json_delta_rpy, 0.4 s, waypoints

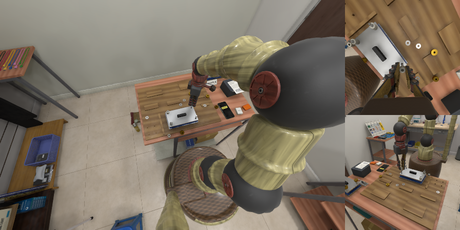R 440 -41 118, 0 0 -100, 87 -50 0, 16. Camera 38 177 763, 46 -10 -88, -21 -98 0

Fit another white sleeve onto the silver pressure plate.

{"arm": {"position": {"x": -0.5, "y": -0.2, "z": -5.0}, "rotation": {"roll": -0.1, "pitch": 0.1, "yaw": 0.0}, "grip": 0.08}}
